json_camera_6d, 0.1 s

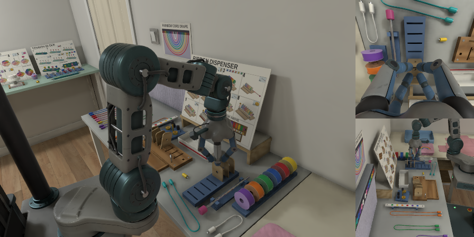R 136 134 792, 10 88 47, 13 -48 87, 20, tips 0 -19 157, 19 0 157, 0 20 157, -19 0 157. Base. Camera 605, -9 -88 -46
{"arm": {"position": [0.136, 0.134, 0.792], "rotation": [-0.987, 0.026, 0.159, 0.127, -0.479, 0.868], "gripper": 0.020, "thumb": [0.000, -0.019, 0.157], "index": [0.019, 0.000, 0.157], "middle": [0.000, 0.020, 0.157], "ring": [-0.019, 0.000, 0.157]}, "base": [0.000, 0.000, 0.000]}

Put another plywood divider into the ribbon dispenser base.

{"arm": {"position": [0.137, 0.148, 0.800], "rotation": [-0.987, 0.026, 0.157, 0.126, -0.479, 0.869], "gripper": 0.020, "thumb": [0.000, -0.019, 0.157], "index": [0.019, 0.000, 0.157], "middle": [0.000, 0.020, 0.157], "ring": [-0.019, 0.000, 0.157]}, "base": [0.000, 0.000, 0.000]}
